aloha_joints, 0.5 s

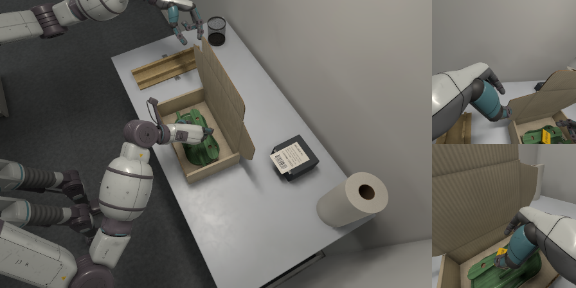R joints 43 38 -37 119 8 -78 105, 726 -155 122, 46 45 -76, 71 -71 0, 42, tips 22 15 153, 21 101 155, 9 53 88. L joints 66 37 -33 95 66 -62 49, 826 121 274, 0 -71 -71, -100 0 0, 23, tips 21 -28 154, 23 -88 155, 8 -54 93. Torso joints 521. Base. Camera 574 -627 992, 19 39 -90, 90 -43 0
[1.144, 0.652, -0.584, 1.652, 1.155, -1.076, 0.848, 0.19, 0.021, -0.028, 0.154, 0.023, -0.088, 0.155, 0.008, -0.054, 0.093, 0.757, 0.660, -0.641, 2.079, 0.146, -1.368, 1.834, 0.35, 0.022, 0.015, 0.153, 0.021, 0.101, 0.155, 0.009, 0.053, 0.088, 0.521, 0.000, 0.000, 0.000]

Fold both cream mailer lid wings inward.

[1.147, 0.653, -0.584, 1.656, 1.153, -1.078, 0.852, 0.19, 0.022, -0.027, 0.153, 0.022, -0.088, 0.155, 0.008, -0.055, 0.093, 0.759, 0.683, -0.624, 2.101, 0.173, -1.378, 1.828, 0.35, 0.022, 0.015, 0.153, 0.021, 0.100, 0.155, 0.009, 0.054, 0.093, 0.520, 0.000, 0.000, 0.000]
